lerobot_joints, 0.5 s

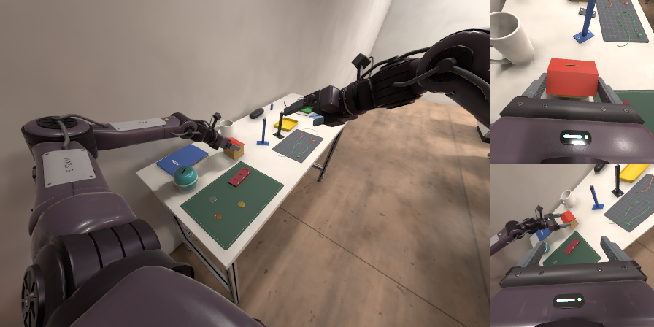R joints 101 8 -69 69 -61 11 -65, 580 189 318, 23 78 -59, 75 -53 -41, 110. L joints -38 100 21 88 -23 9 -86, 615 515 74, 75 -11 -65, -14 -99 0, 93. Torso joints 655. Camera 124 55 523, 61 46 -65, 60 -80 0
{"right_j1.pos": 101.0, "right_j2.pos": 8.4, "right_j3.pos": -69.2, "right_j4.pos": 69.1, "right_j5.pos": -60.6, "right_j6.pos": 10.6, "right_j7.pos": -64.7, "right_grip.pos": 100, "left_j1.pos": -37.8, "left_j2.pos": 99.8, "left_j3.pos": 21.2, "left_j4.pos": 87.8, "left_j5.pos": -22.8, "left_j6.pos": 8.5, "left_j7.pos": -86.3, "left_grip.pos": 85, "t1.pos": 655.2}

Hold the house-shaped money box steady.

{"right_j1.pos": 101.0, "right_j2.pos": 8.2, "right_j3.pos": -69.3, "right_j4.pos": 68.8, "right_j5.pos": -60.6, "right_j6.pos": 10.7, "right_j7.pos": -64.8, "right_grip.pos": 100, "left_j1.pos": -39.4, "left_j2.pos": 100.3, "left_j3.pos": 20.9, "left_j4.pos": 87.4, "left_j5.pos": -20.9, "left_j6.pos": 8.7, "left_j7.pos": -85.9, "left_grip.pos": 76, "t1.pos": 655.2}
